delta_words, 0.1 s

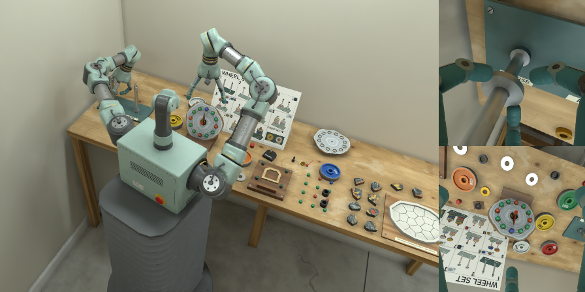R 46 1012 1338, 0 100 0, -84 0 55, 142, tips 0 -82 147, 71 41 147, -71 41 147. L -415 1324 1690, -37 92 -13, 86 40 31, 48, tips 0 30 136, 30 -14 136, -30 -14 136. Base. Camera 1409, 7 70 71, 100 -10 0

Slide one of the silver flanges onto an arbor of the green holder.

R right 0 tipaway 0t500500500i500500500 L down 35 tipleft 1 close 15t500500500i491502497m509502498 B500500500
